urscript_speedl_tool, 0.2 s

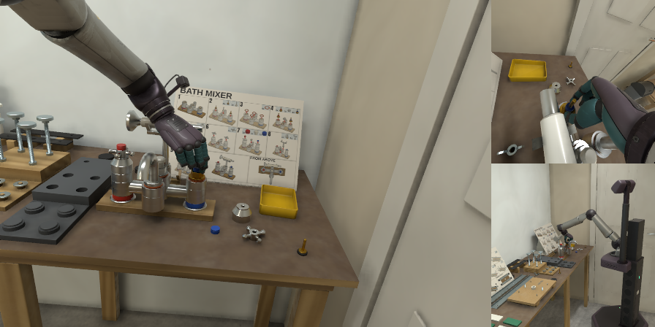R -84 281 659, 22 95 22, 80 -4 -60, 10, tips 15 29 124, 15 64 125, 6 44 74, -10 40 66, -22 40 59. Base. Camera 407, 4 36 93, 99 -12 0

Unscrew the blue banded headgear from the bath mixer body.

speedl(in_tool([0.000, 0.000, 0.000, 0.00, 0.00, 0.00]), a=5)
rq_move(255)
set_thumb([0.003, 0.049, -0.016])
set_index([0.009, -0.044, -0.013])
set_middle([0.000, 0.000, -0.014])
set_ring([0.000, 0.000, -0.015])
set_little([0.004, 0.000, -0.010])
set_base([0.000, 0.000, 0.00])
